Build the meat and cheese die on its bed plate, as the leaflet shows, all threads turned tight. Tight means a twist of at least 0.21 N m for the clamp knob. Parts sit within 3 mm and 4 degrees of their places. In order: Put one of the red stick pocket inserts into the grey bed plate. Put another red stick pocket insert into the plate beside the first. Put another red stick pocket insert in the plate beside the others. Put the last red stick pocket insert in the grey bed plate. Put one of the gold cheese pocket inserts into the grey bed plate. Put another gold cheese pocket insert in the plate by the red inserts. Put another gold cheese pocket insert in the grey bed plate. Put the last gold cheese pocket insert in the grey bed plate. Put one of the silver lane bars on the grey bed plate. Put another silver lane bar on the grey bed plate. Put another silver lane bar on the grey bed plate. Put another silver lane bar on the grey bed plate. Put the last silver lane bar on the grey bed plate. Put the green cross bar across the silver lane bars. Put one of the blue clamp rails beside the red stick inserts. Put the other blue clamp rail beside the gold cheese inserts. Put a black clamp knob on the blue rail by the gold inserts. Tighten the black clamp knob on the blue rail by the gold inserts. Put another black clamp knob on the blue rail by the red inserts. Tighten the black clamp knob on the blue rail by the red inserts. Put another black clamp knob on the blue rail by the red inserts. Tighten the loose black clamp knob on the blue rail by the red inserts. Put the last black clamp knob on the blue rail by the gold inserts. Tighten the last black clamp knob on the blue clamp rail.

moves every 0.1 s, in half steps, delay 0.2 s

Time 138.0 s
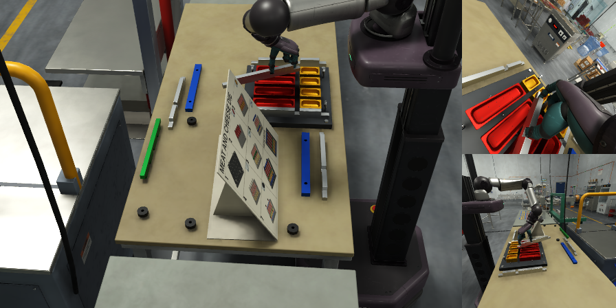C544 R539773636499600500596501527046t515503625i516582625m506545562r490542556l478542551e519675551

R587508468499544502500
R575516473499538502500
R553528482499526502500
R531534490499514502500
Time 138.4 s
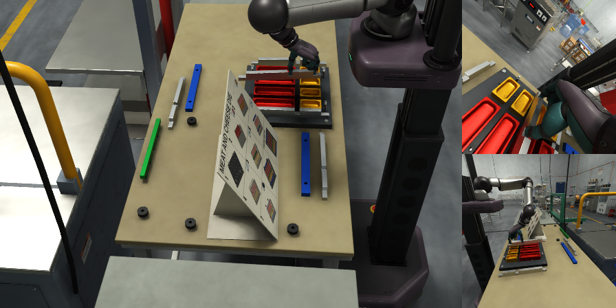C544 R555774630499600500600501499046t516503625i515582625m506545562r490543556l478542551e518674553

R514528496
hold
hold
hold
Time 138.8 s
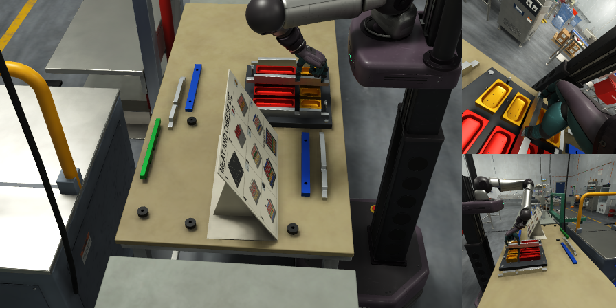C544 R560779628499600500600501490046t516503625i515582625m506545562r490543556l478542551e516676557

Rt500530497
hold
R504500501502500504500
R506502502501496508500
R507506504502496510500
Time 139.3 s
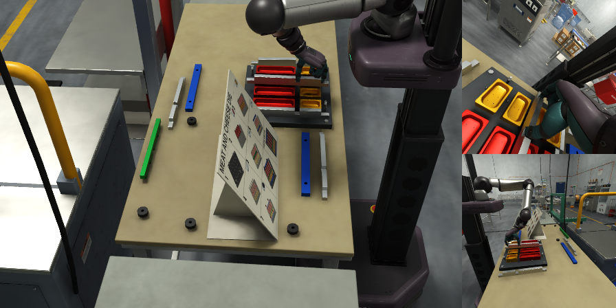C544 R560779628499600500600501490046t516503625i515582625m506545562r490543556l478542551e516677557

R506508502501496511500
R504510501
R503512500
R502512501
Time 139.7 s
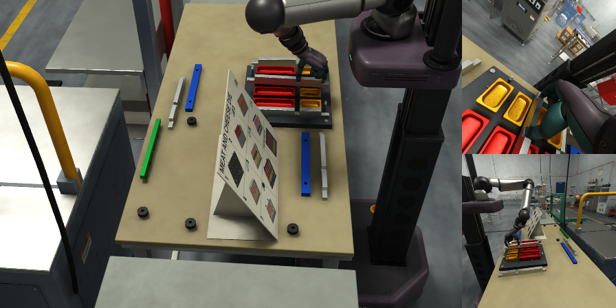C544 R561780628495600500600505492046t515503625i515582625m506545562r490543556l478542551e516676558

R502512501
R502510501
R500512500500500500500
R503496500500500500500
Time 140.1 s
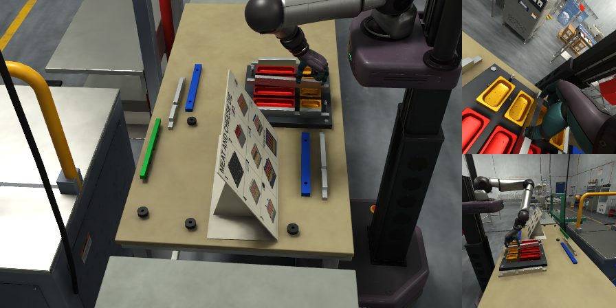C544 R561783628494600500600506493046t515503625i515582625m506545562r490543556l478542551e516677559

R500496500500500500500
hold
hold
hold
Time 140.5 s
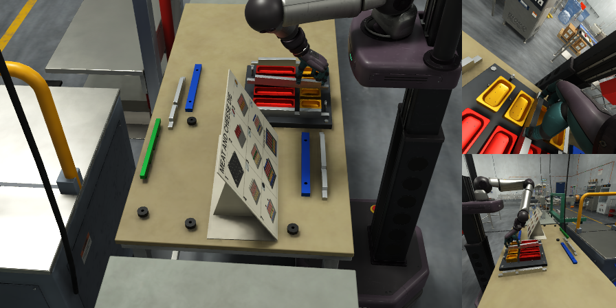C544 R561783628493600500599507492046t515502624i515582625m506545562r490543556l478542551e516676559

hold
R503490500
R503482500
R503482500
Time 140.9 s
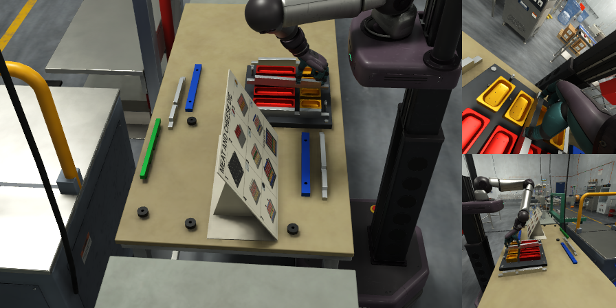C544 R561782628493600500600507493046t515502624i515582625m506545562r490543556l478542551e516677559

hold
hold
hold
hold
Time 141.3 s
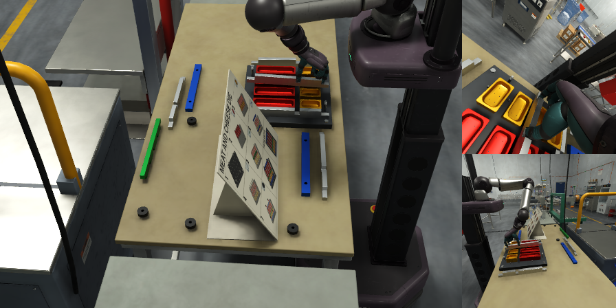C544 R561780628494600500600506493046t515502624i515582625m506545562r490543556l478542551e516675558

R502498501501502498500
R500498503503504497500t500530498
R500502503
R502506501502502501500
R503510500
R503510500
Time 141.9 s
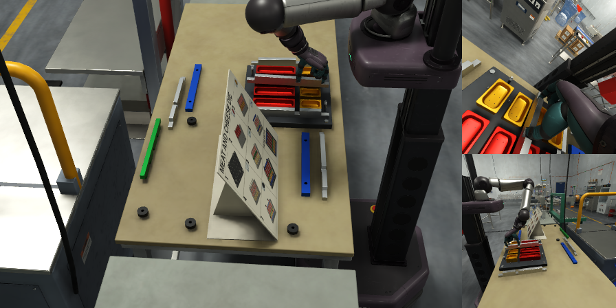C544 R561780628496600502600504491046t514502624i515582625m506545562r490543556l478542551e516676558

R502510501
R502510501
R502512501
R502498501
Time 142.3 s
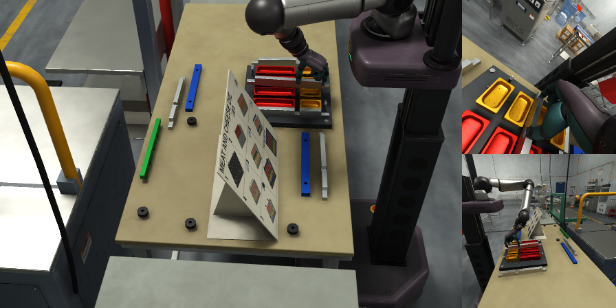C544 R561782628495600502599505491046t514502624i515582625m506545562r490543556l478542551e516677558

hold
hold
Rt503530498
hold
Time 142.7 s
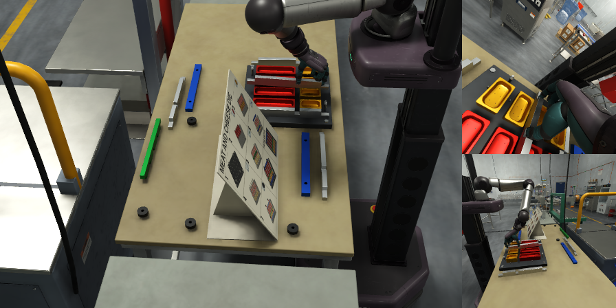C544 R561782628494600502599506491046t513502624i515582625m506545562r490543556l478542551e516677559

hold
R503490500
R503482500
hold
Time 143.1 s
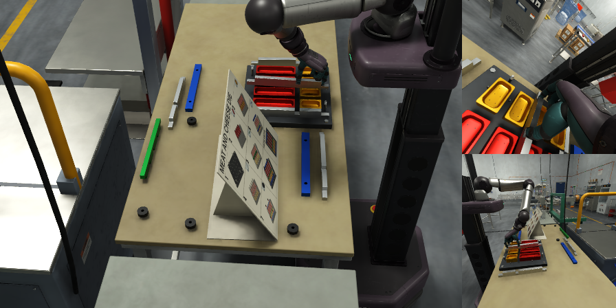C544 R561782628495600502599505491046t514502624i515582625m506545562r490543556l478542551e516677559

hold
R502496501
hold
hold
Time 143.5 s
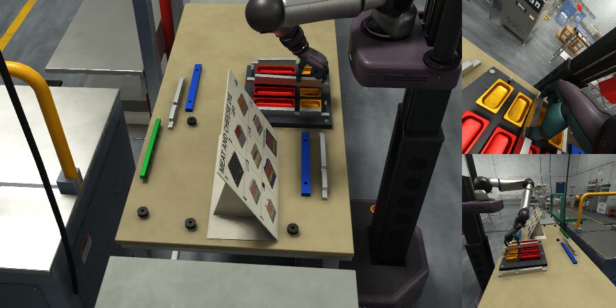C544 R561780628495600502599505491046t515502624i515582625m506545562r490543556l478542551e516676558

hold
R502496501500500500500
R500500503
R502504501500502503500
R502508501502502504500
R503510500
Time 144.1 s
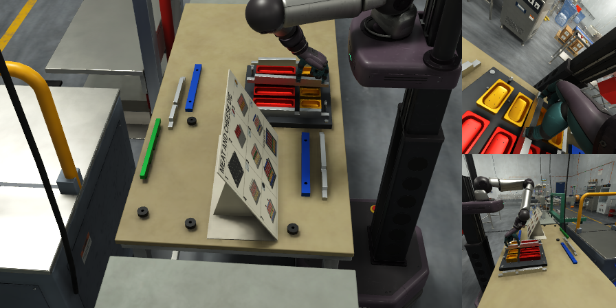C544 R561780628496600502600504491046t515502624i515582625m506545562r490543556l478542551e516676558

R503510500
R502512501
R502512501
R502512501500500500500
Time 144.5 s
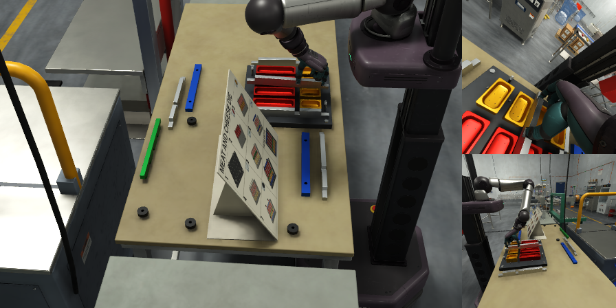C544 R561782628495600502599505490046t515502624i515582625m506545562r490543556l478542551e516677558

R502510501498500499500
R499508502498500496500
R499508502498500496500
R499508502500500497500
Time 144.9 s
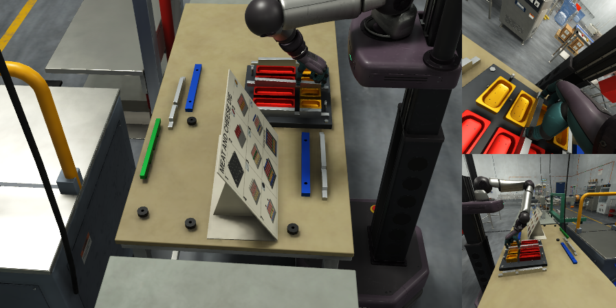C544 R561785628496600502599504490046t515502624i515582625m506545562r490543556l478542551e516679559

R500510500500500497500
R502512501
R502512501
R502512501
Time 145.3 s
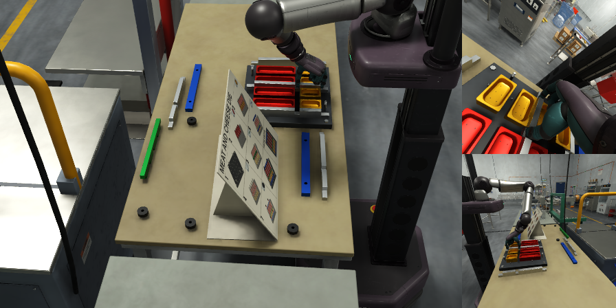C544 R560787628499600502600501490046t515502624i515582625m506545562r490543556l478542551e516681559

R502510501
hold
hold
hold
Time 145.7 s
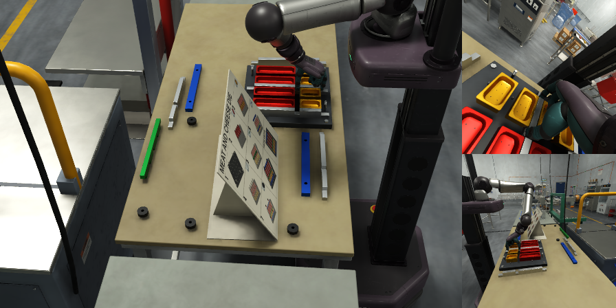C544 R560789628500600502600501490046t514502624i515582625m506545562r490543556l478542551e516683559

R502502501500500500500t501516500i501485498
Rt499500500i500499500
Rt500498500i500502500
Rt500497500i500503500
hold
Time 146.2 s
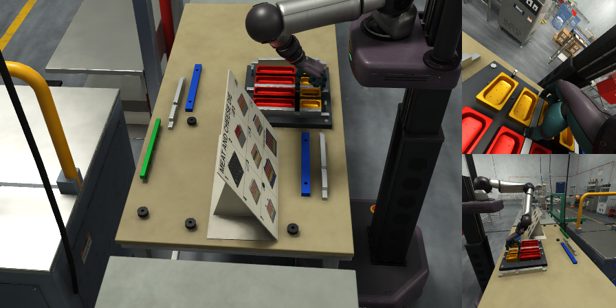C544 R560789628501600502600500490047t514502624i515582625m506545562r490543556l478542551e516684559

hold
R502488501t501498500i500502500
R500468500
R486446498499506502500t501496500i500503500
R461430493496514502500t500496500i500502500
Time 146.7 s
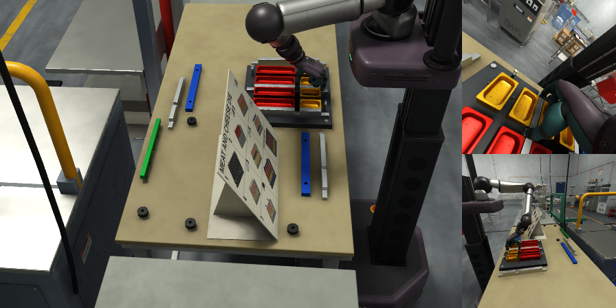C544 R560789628500600502600500490050t514500625i515585625m506545562r490543556l478542551e516684559

R431438487494526500500t500498500i500504500m500499502r500499501l500499501
R405460483493536502500t500504500i500505500m500499506r500500503l501498503
R388484482493544502500t500506500m500498507r500498505l501498505
R383496482492546503500m500499507r500499503e491494540
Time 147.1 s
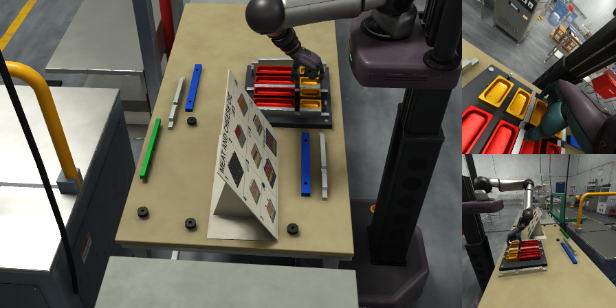C544 R555779627499600500599501483056t514496625i515588625m506545563r490543557l478541551e516676558

R382500479490548505500t500502500m500500506r500497504
R382500479490546505500r500498504l500500502
R382498479490546505500
R381500478491546508500m500500501l500500502
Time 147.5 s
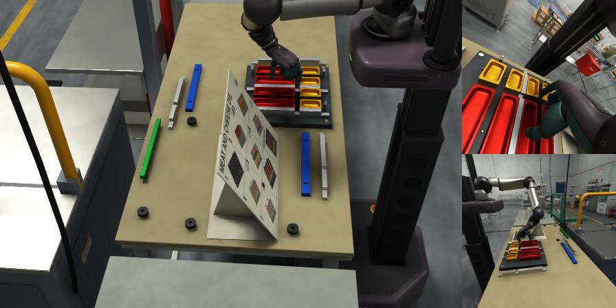C544 R535777624498600496591500458051t515502625i515592625m506543572r490541561l479539556e515673564

R382500476491548508500r500501501
R382500476492548509500r500501501l500500502
R381500478492548509500r500501501
R381500478492546509500
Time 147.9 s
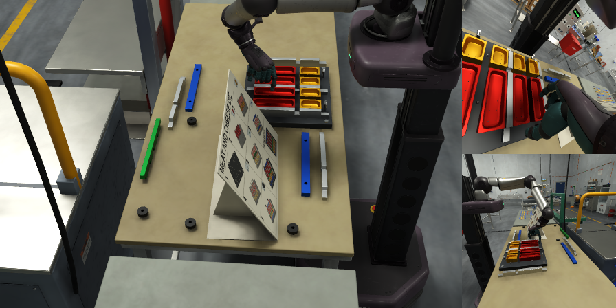C544 R514777620493600493576500435051t515502625i515592625m506543574r490539565l478539558e514672572

R382500479494546510500
R384500478495546509500l501500500
R382500476496548510500
R381500475496548510500
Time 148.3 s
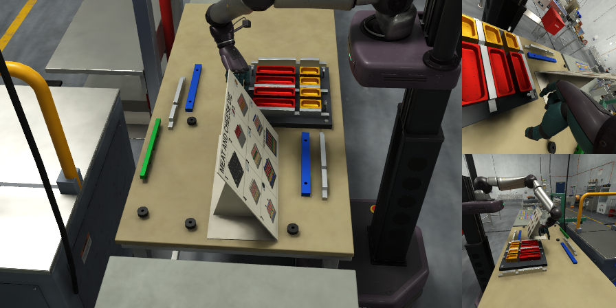C544 R494777616487599491556500417051t515502625i515592625m506543574r490540566l478539559e513672580

R381500475496548510500
R382500476498548511500
R384500475498548511500
R384500475499548513500
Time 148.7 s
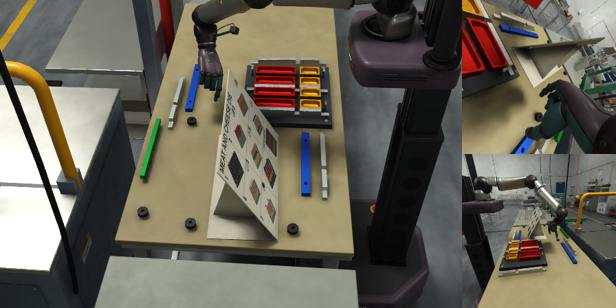C544 R473777612481598494531500405051t515502625i515592625m506543574r490540566l479539559e513673584

R388512476498544511500
R399532478501540511500
R425548485501530508500
R457554491500518506500
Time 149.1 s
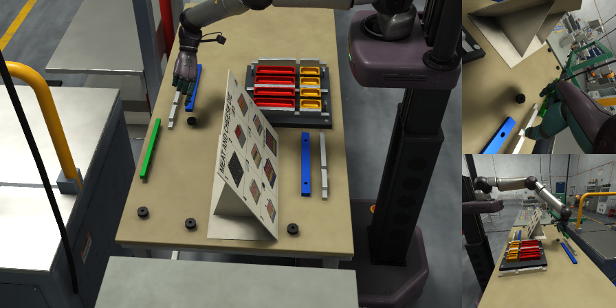C544 R452777608474597499504500400051t515502625i515592625m506543574r490540566l479539559e513676586

R483544498
R497526500500504503500
hold
hold
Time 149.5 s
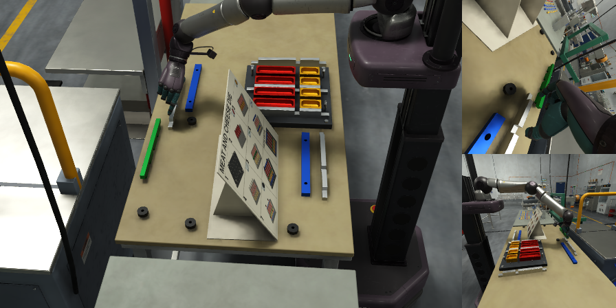C544 R442785606472596503491500400051t515502625i515592625m506543574r490540566l479539559e514684589

hold
R503516500
R503534500
R504546501
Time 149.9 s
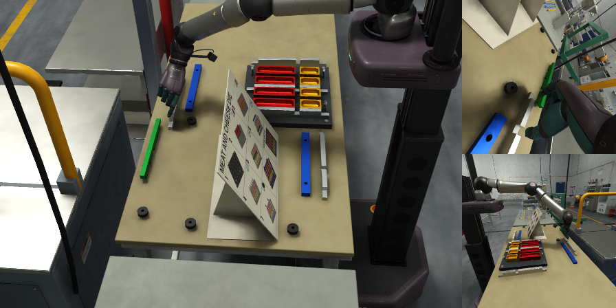C544 R442786606471596503490500401051t515502625i515592625m506543574r490540566l479539559e514685589

R504542501
R503526503
hold
R502502501
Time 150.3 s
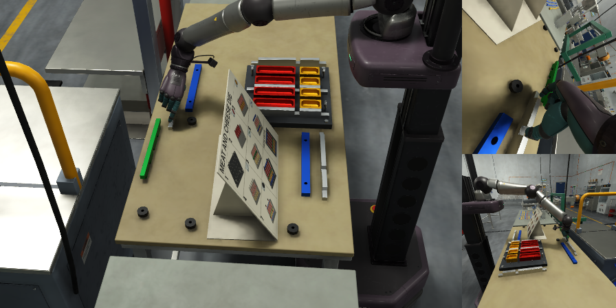C544 R442793606471596503490500401051t515502625i515592625m506543574r490540566l479539559e515691591

Rt500498499i500494500
hold
R503500500t500498500i500494500
Ri500494500
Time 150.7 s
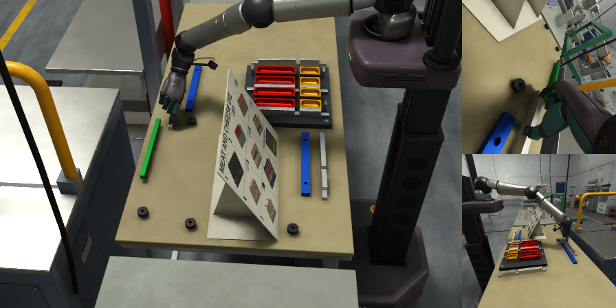C544 R442794606471596503490500401050t515502625i515591625m506543574r490540566l479539559e515692592

Ri500494500
Ri501494500
Rt501501500i501499500
Rt501513501i501489500m500500499r500500499l500500499
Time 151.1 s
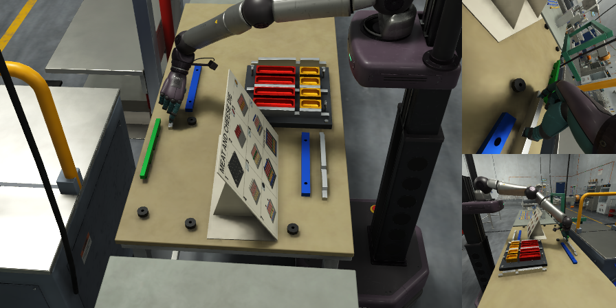C544 R442794606471596503490500401049t514500624i514584625m506543574r490540566l479539559e515692592

Rt501525500i502479498m500500497r500500497l500500497
Rt502532498i503471495
R503496500m500500497r500500497
R503480500t501531498i503471494m500500497r500500497l501501498
R503456500m500500497l501501498
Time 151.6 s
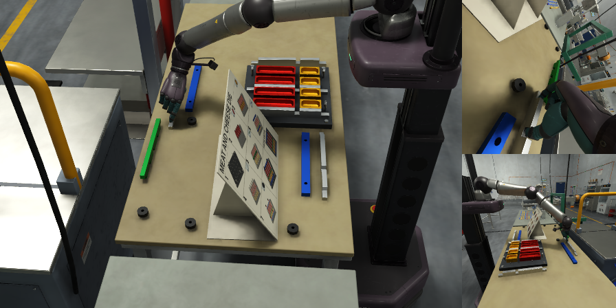C544 R442794606471596503490500401045t515502625i515582625m506543571r490540563l479539557e515692592

R502418501m500500497r500500497l501501498
R509394502502498501500m500500497l500500498
R536394502502488501500m500500497r500501497l500500498
R568414504502474501500
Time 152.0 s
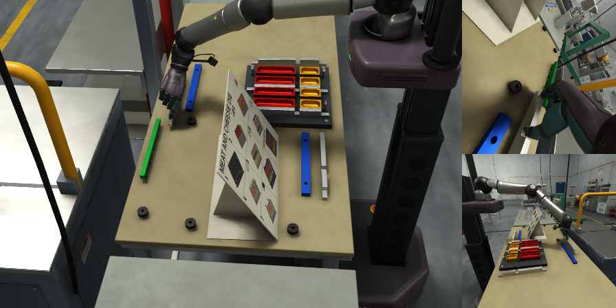C544 R442789606471596503490500401045t515502625i514582625m507543568r490540560l479540555e514687590

R597446508501464498500m500501497r500501498l500501498
R611474510501458498500
R618492511501454498500
R621498508501452498500m500501499r499501499l500501499
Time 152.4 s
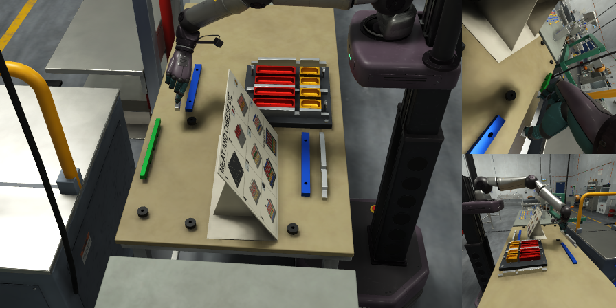C544 R451774606469595499501500400045t515502625i514582625m507544565r490541558l479541552e513672584

R622498509503452500500
R622498509503452500500
R623500512503452500500
R621500511501452498500
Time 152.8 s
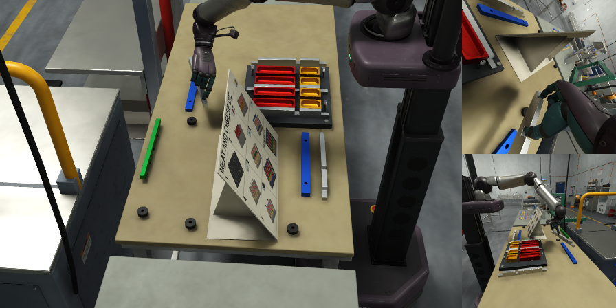C544 R471773607471595492528500404046t515502625i514582625m507545563r490542556l478542551e514667582

R621500511501454498500e501498472
R621500511501454498500
R621500511503452500500
R621500511503452500500t499530497i504470494r500501499
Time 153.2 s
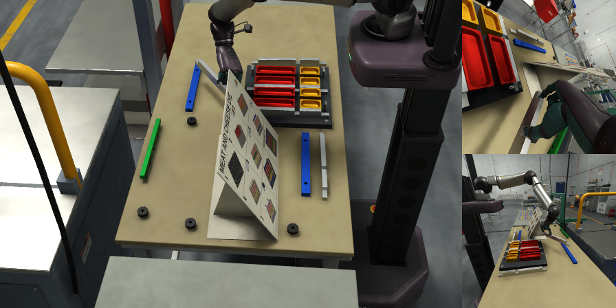C544 R491773609474595484553500415046t515502625i514582625m507545563r490542556l478542551e514665578

R621498511503452500500
R620498509501452498500
R620500509501452498500
R620500509500452500500e503508463
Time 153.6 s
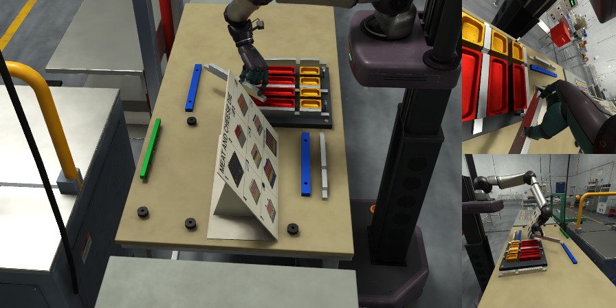C544 R512773610479595478574501432046t515503625i515582625m507545563r490543556l478542551e514665573

R621500511502454501500
R621498511502454501500
R620498509503454500500
R615500508503454500500
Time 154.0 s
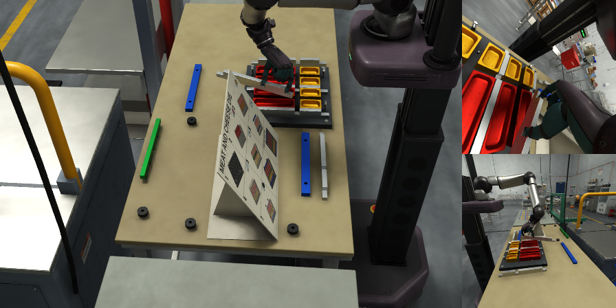C544 R532773611486595473589501455046t515503625i515582625m507545563r490543556l478542551e515666568

R603510508502460501500
R583520506502468501500
R556530506500478500500
R531534504
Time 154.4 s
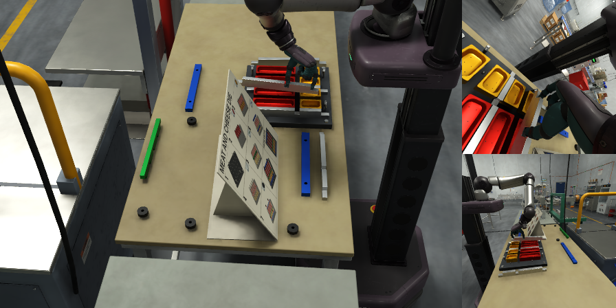C544 R551774612493595471598501480046t515503625i515582625m507545563r490543556l478542551e516667563

R514526502500494500500
hold
hold
hold
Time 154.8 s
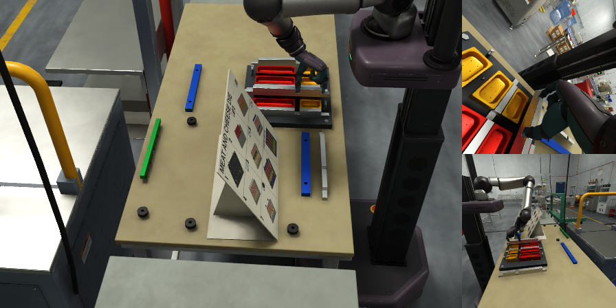C544 R559779613496595470599501490046t515503625i515582625m507545563r490543556l478542551e515672563

hold
R503498503500502506500
R502500504501502508500e500502503
R505502504501502511500
R503506503t501530498
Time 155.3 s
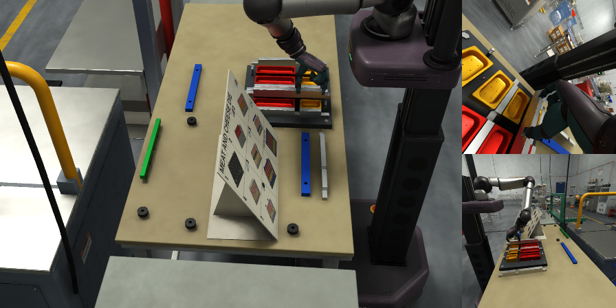C544 R559780613496595470600501490046t515503625i515582625m507545563r490543556l478542551e515672563

R504508501501500508500
R504510501
R503512503
R502512501
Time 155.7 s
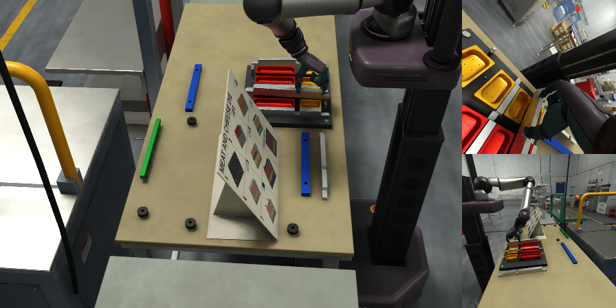C544 R559781613492595471599505490046t515503625i515582625m507545563r490543556l478542551e515673564

R502512501
R500512500500502500500
R500510500500502497500
R499508502500500494500
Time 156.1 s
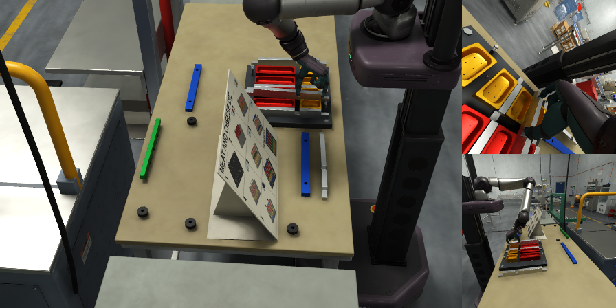C544 R559783613491595471599507490046t515503625i515582625m507545563r490543556l478542551e515674565

R499508502500500494500
R500510503
R502510501500500497500
R502510501
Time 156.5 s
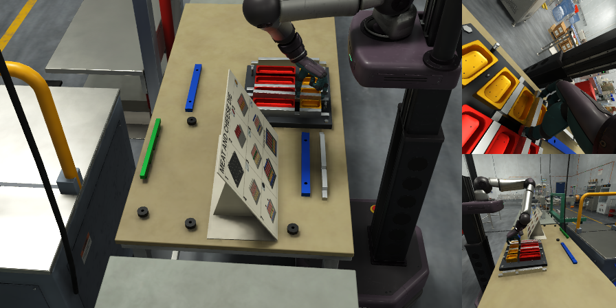C544 R559785613494595471599503489046t515503625i516582625m507545563r490543556l478542551e515676565

R502512501
R502512501
R502512501
hold
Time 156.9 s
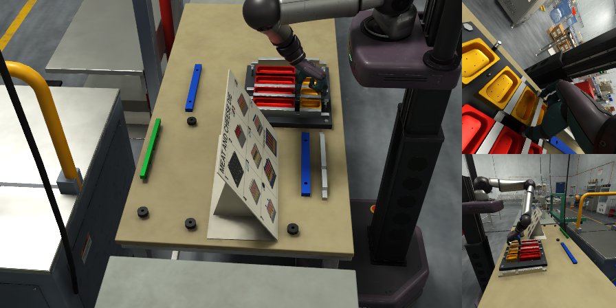C544 R559787613496595471599501489046t515503625i515582625m507545563r490543556l478542551e515679565

hold
hold
R502498501
Rt502530498
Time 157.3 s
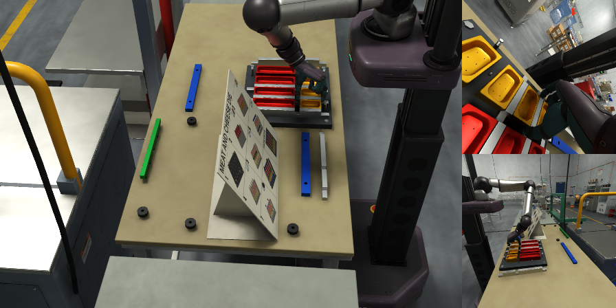C544 R559789613496595471599501489046t515503625i515582625m507545563r490543556l478542551e515680565

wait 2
R502500501500500500500t501520499i501480497
Rt500505500i500495500
Rt500498500i500502500
Rt500497500i500503500
hold
Rt500499500i500501500
R502496501
